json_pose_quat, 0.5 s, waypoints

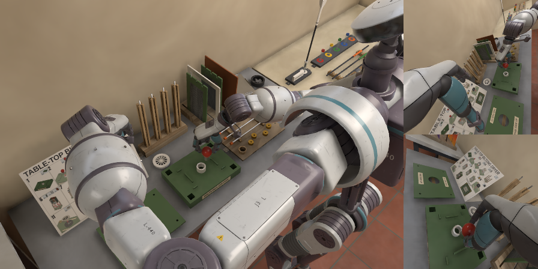R 467 168 129, -1 -1 -100, 70 71 -2, 23, tips 21 28 153, 22 86 155, 9 56 79. L 458 519 428, 0 0 -100, -71 71 0, 119, tips 22 14 152, 30 -130 154, 6 -130 154. Base. Camera -192 769 1241, 50 -43 -75, -66 -75 0
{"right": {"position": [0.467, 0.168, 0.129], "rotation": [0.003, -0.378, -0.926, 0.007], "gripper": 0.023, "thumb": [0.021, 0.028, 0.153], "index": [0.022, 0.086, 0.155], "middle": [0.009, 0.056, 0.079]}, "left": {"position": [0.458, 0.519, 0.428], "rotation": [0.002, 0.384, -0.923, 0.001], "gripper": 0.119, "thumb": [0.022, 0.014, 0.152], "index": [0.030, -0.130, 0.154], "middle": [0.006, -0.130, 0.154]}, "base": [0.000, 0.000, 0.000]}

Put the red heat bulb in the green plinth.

{"right": {"position": [0.470, 0.193, 0.107], "rotation": [0.001, -0.381, -0.924, 0.001], "gripper": 0.008, "thumb": [0.022, 0.039, 0.151], "index": [0.025, 0.073, 0.152], "middle": [0.009, 0.055, 0.079]}, "left": {"rotation": [0.002, 0.384, -0.923, 0.002]}}
